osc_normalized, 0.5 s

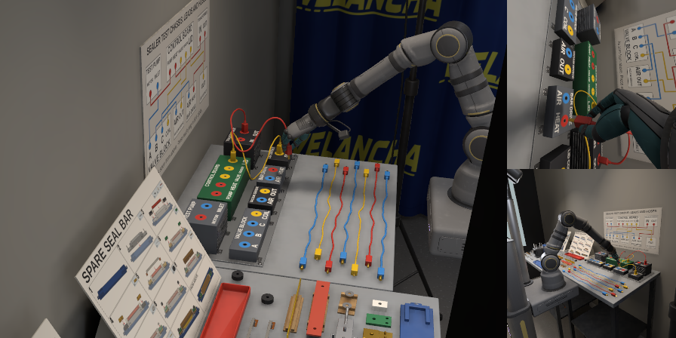R 566 -97 116, 34 -40 -85, 80 60 4, 3, tips 13 28 104, 14 50 106, 5 38 52. Base. Camera 341 1757 969, 15 -88 -44, -98 -19 3

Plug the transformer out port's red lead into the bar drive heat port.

[0.134, -0.027, -0.179, -0.216, -0.107, 0.040, 1.00, 0.004, 0.038, -0.017, 0.007, -0.035, -0.021, 0.000, 0.000, 0.000, 0.000, 0.000, 0.000]
